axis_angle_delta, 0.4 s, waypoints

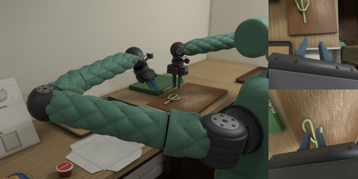R 711 -283 90, 0 0 -100, -96 -28 0, 19. L 636 -28 158, -3 -57 -82, -100 6 0, 34. Camera -317 882 599, 73 -60 -32, -64 -77 -2

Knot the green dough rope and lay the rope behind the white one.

right position: 0.2 1.4 -6.0; rotation: -0.26 0.01 -0.96 1.4; gripper: 2.1
left position: 0.0 0.0 0.0
